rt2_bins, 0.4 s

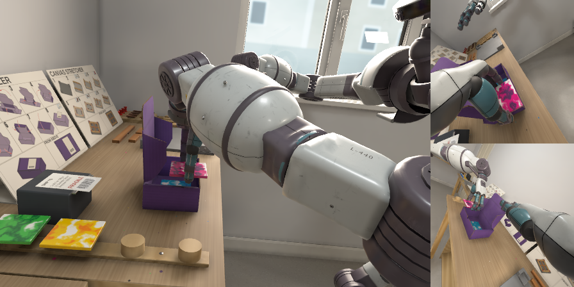R 670 -253 1037, 27 31 -91, 59 70 41, 35, tips 73 128 92, 38 178 119, 6 190 125. L 708 96 951, 0 0 -100, -6 100 0, 82, tips 21 -4 154, 29 -106 154, 5 -106 154. Base. Camera 670 817 1227, -2 -96 -28, -99 0 10

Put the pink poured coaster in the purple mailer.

0 128 128 128 128 128 128 179 128 128 128 128 128 128 128 128 128 152 75 118 128 128 128 111 128 128 128 128 128 128 128 128 128 128 128 128
